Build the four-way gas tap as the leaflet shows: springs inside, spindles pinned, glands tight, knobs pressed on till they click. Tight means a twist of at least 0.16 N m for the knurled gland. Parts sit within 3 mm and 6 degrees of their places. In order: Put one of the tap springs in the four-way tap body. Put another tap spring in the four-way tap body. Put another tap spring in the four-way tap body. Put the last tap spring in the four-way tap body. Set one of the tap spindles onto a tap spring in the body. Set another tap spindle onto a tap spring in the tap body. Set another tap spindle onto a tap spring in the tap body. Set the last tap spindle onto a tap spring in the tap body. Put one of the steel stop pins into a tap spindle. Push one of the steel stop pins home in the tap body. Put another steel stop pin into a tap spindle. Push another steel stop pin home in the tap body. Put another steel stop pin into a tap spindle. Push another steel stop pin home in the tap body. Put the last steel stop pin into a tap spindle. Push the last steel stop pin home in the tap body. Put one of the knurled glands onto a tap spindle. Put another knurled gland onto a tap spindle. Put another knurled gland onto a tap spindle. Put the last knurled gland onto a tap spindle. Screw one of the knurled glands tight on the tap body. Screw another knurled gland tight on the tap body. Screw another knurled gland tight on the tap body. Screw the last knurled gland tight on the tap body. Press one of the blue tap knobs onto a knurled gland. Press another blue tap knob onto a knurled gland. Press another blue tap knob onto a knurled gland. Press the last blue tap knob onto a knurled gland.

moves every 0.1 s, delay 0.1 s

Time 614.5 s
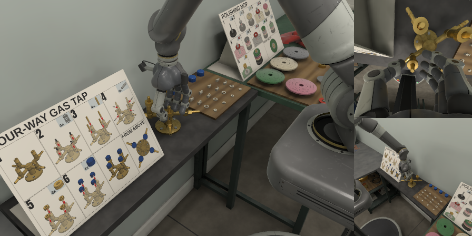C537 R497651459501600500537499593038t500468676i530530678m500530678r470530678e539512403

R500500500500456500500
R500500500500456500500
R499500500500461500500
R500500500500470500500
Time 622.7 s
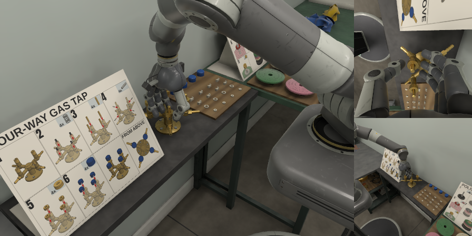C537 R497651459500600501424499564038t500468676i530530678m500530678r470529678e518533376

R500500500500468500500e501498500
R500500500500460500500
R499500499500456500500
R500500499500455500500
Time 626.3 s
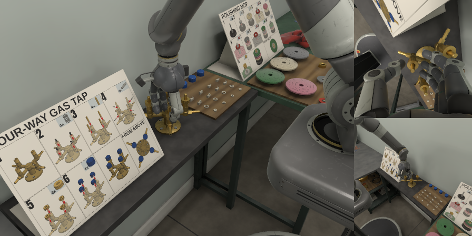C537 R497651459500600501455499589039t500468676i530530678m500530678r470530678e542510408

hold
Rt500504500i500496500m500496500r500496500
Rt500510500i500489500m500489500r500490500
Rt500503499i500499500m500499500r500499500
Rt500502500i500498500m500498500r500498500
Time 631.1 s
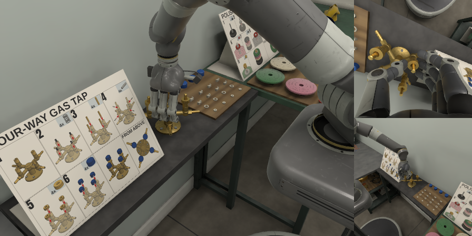C537 R497651459499600500454500411024t500475676i530519677m500523678r470518677e522526381

R499500499499534500500
R499500499499534500500
R499500499500534500500
R499500499500535500500
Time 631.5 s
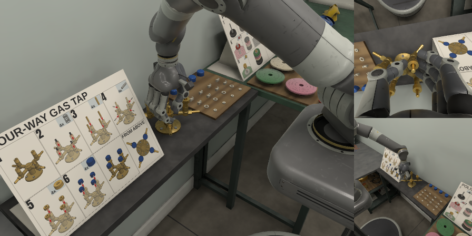C537 R497651459499600500415499447024t500475676i530519677m500523678r470518677e520529379

R499500499500535500500
R499500500500534500500
R499501500500534500500
R499500500500535500500
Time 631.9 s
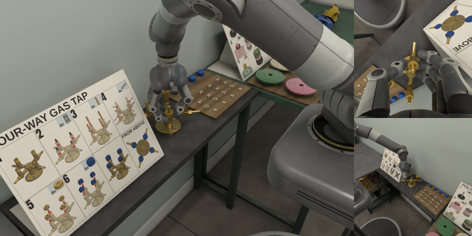C537 R497651459500600501400500498024t500476676i530519677m500523678r470518677e519531377

R499500501500535501500
R499500501500534500500e496507495
R499500500500533500500
R499500500500527500500
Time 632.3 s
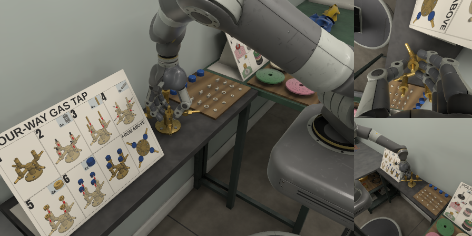C537 R497651459500600501413500549024t500476676i530519677m500523678r470518677e518533375

R500500501500519500500
R500500501500511500500
hold
hold
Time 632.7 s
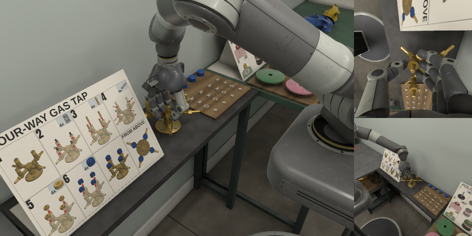C537 R497651459500600501428499569024t500476676i530519677m500523678r470518677e517534375

hold
Rt500503499m500497499
Rt500501500m500500501
Rt500498500i500502500m500502500r500502500
Rt500497500i500503500m500503500r500503500
Rt500496500i500505500m500504499r500505500
Rt500494500i500508501m500506500r500509501
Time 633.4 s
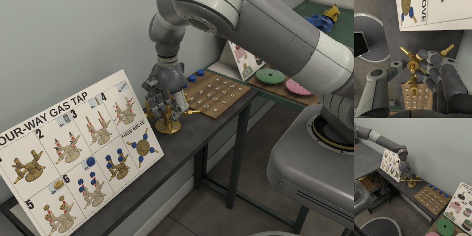C537 R497651459500600501428499569030t500472676i530521677m500526678r470521677e517534375

Ri500508501m500504500r500508501
Rr500507501
Ri500504500
Ri500502500
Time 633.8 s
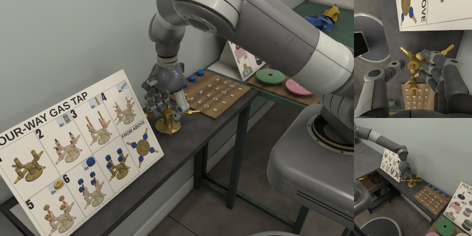C537 R497651459500600501428499569039t500468676i530529678m500530678r470529678e517534375

R500500500500495500500
R500500500500485500500
R500500500500474500500
R500500500500463500500
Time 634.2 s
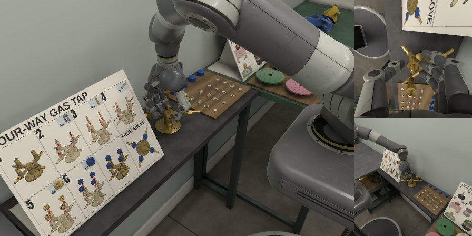C537 R497651459500600501414499551039t500468676i530530678m500530678r470530678e518533376

R500500500500457500500
R500499500500456500500
R501499500500456500500
R500500500500455500500e503496503
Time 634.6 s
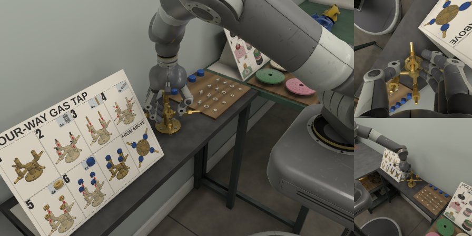C537 R497651459499600501401499486039t500468676i530530678m500530678r470530678e520530378

R500500499500455500500
R500500499500455500500
R501500500500456500500
R501500500500456500500
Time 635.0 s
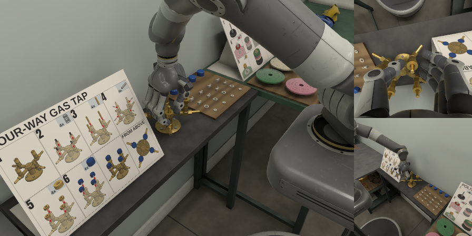C537 R497651459499600500434499425039t500468676i530530678m500530678r470530678e521528380

R500500499500455500500
R500500500500456500500
R501500500500456500500
R501500500500455501500
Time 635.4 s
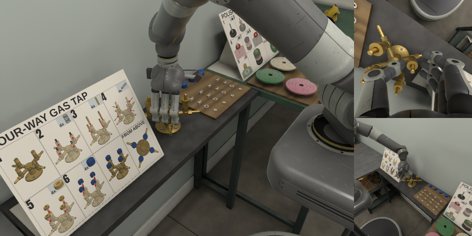C537 R497651458499600499497499400039t500468676i530530678m500530678r470530678e524524383

R500499500500456501500
R500499500501456500500
R500500501501456500500
R501500501500455500500
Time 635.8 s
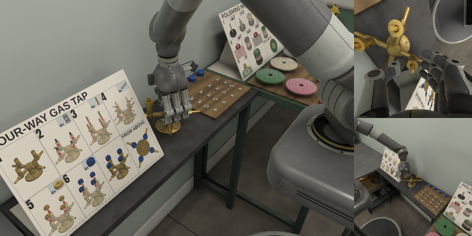C537 R497651458500600499562500422039t500468676i530530678m500530678r470530678e527521387

R501500501500455500500
R500500500500456500500
R500500499500456500500e505494507
R500499501500456500500
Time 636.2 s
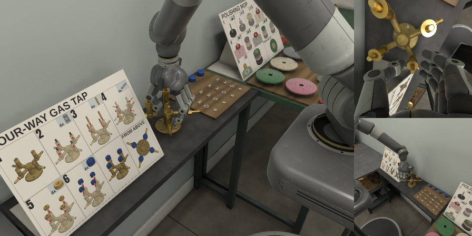C537 R497651459500600499598499480039t500468676i530530678m500530678r470530678e530518391

R500500501500455500500
R500500501500455500500
R500499500500456500500
R500499500500456500500
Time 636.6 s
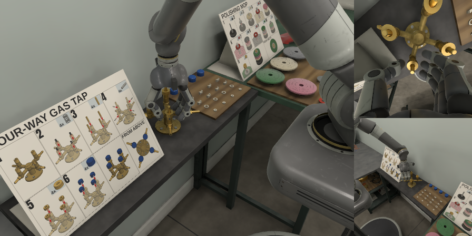C537 R497651459501600500588499548039t500468676i530530678m500530678r470530678e533515396

R500500500500456500500
R500500500500456501500
R500500500500455500500
R500499500500456500500
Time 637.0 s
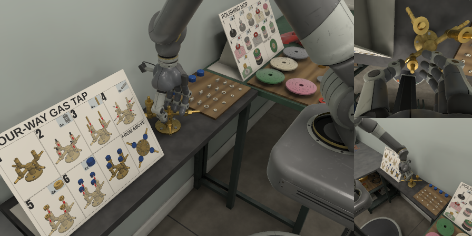C537 R497651459501600501536499593039t500468676i530530678m500530678r470530678e537512401

R500500500500456500500
R500500500500455500500
R500500500500461500500
R500500500500470500500
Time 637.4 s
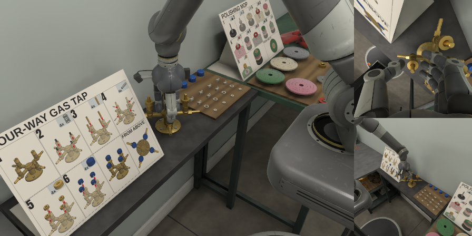C537 R497651459500600501472499596039t500468676i530530678m500530678r470530678e541511406

R500500500500481500500
R500500500500493500500
hold
hold
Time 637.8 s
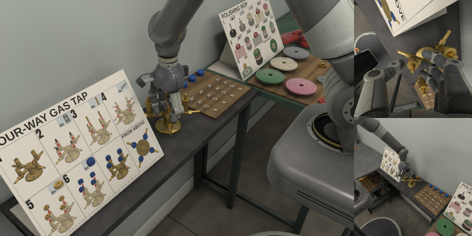C537 R497651459500600501455499590039t500468676i530530678m500530678r470530678e542510408

Rt500509500i500492500m500495500r500495500
Rt500511500i500490500
Rt500505500i500495500m500495500r500495500
Rt500505500i500495500m500494500r500494500
Rt500500499m500495500r500495500
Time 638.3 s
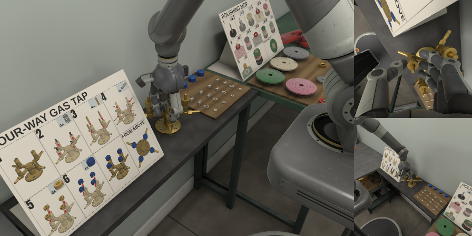C537 R497651459500600501456499590028t500474676i530522678m500525678r470525678e542510408

Rt500502499i500499500m500499500r500499500
Rt500505498m500499499r500500499
Rt500508498i500499499m500498499r500499499
Rt500509497i500498499m500497498r500498499
hold
Ri500498500m500495499
Rm500495499
Rt500507498i500499500r500499500
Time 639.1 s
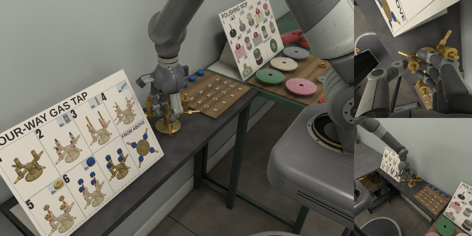C537 R497651459500600501456499590025t500476675i530518677m500524678r470520677e542510408

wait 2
R499499501500507500500
R499499501500516500500
R500499501500525500500
R500500502500532500500
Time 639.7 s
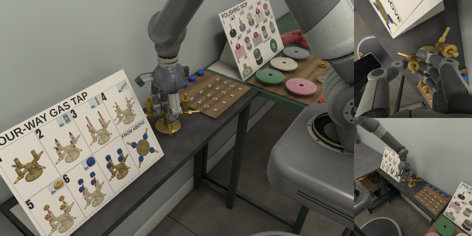C537 R497651459501600501471499596025t500476676i530518677m500524678r470520677e541511406

R499500501500535500500
R499500501500535501500
R499500502500535501500
R500499502500536500500
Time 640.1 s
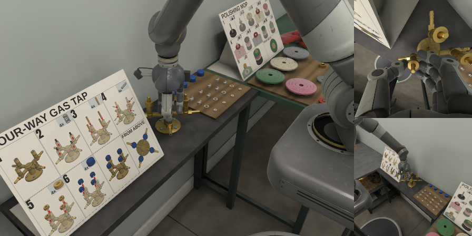C537 R497651459501600500523499597024t500476676i530518677m500524678r470520677e538512402

R500499501500536500500
R501500501500535500500
R501500502500535500500
R500500502500535500500
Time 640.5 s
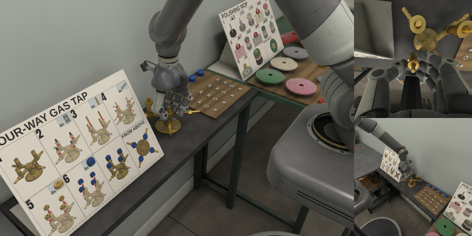C537 R497651458501600500570500572024t500476676i530518677m500524678r470520677e535514398

R501500502500536500500
R501500502500536500500
R501500502500535500500
R502501502500535499500
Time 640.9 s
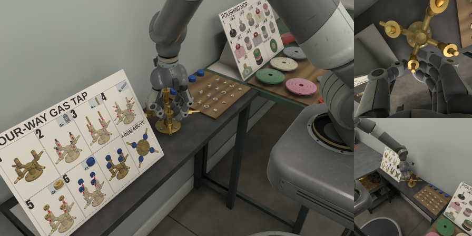C537 R497651458500600499597500526024t500476676i530518677m500524678r470520677e533516395

R502501501500536499500
R502500501500536500500
R502500501500535500500
R503500501500535499500
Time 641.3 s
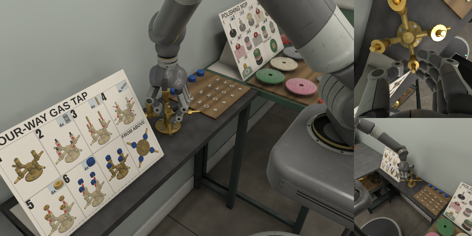C537 R497651459500600499596500472024t500476676i530518677m500524678r470520677e530518391

R502501500500535499500
R502501500500536500500
R503500500500536500500
R503500500500535500500
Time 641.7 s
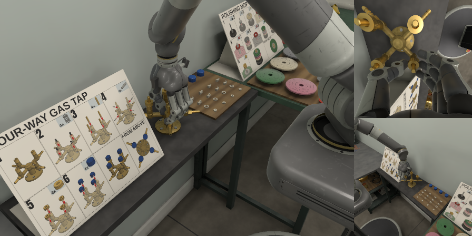C537 R496651459499600499568500427024t500476676i530518677m500524678r470520677e527521387

R502501499499535500500
R502500499499535499500
R502500499500535499500
R501501498500535500500
